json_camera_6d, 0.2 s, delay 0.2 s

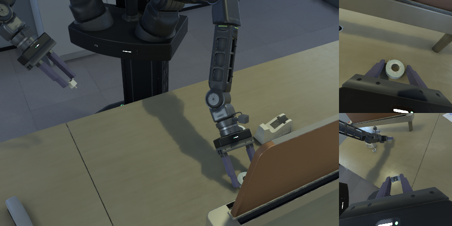R -316 -104 1177, 66 67 34, -42 71 -57, 30. L 237 201 1160, 32 94 -15, -91 26 -32, 72. Camera 920, 1 -76 -65
{"right": {"position": [-0.316, -0.104, 1.177], "rotation": [0.616, -0.233, -0.752, -0.422, 0.708, -0.565], "gripper": 0.030}, "left": {"position": [0.237, 0.201, 1.160], "rotation": [0.262, -0.235, -0.936, -0.910, 0.262, -0.320], "gripper": 0.072}}

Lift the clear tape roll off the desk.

{"right": {"position": [-0.316, -0.104, 1.177], "rotation": [0.616, -0.233, -0.752, -0.422, 0.708, -0.566], "gripper": 0.000}, "left": {"position": [0.235, 0.201, 1.160], "rotation": [0.259, -0.237, -0.936, -0.911, 0.263, -0.319], "gripper": 0.072}}
